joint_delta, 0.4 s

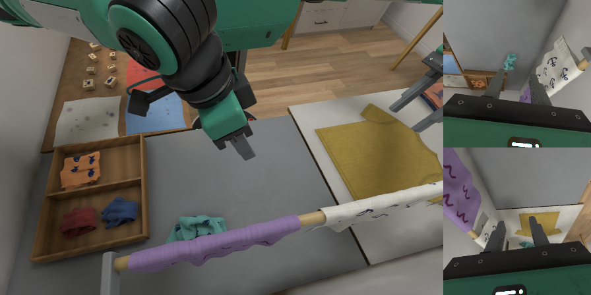R joints 115 44 -99 87 -59 78 -49, 651 -196 433, 12 41 -90, -99 0 -13, 43. L joints 106 37 -86 84 -67 80 -42, 666 125 433, 11 -44 -89, 99 1 12, 45. Torso joints 652. Base. Camera 826 -283 719, -50 15 -85, 24 97 3

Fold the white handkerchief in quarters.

R498378506369505495493500 L513444505388493528447500
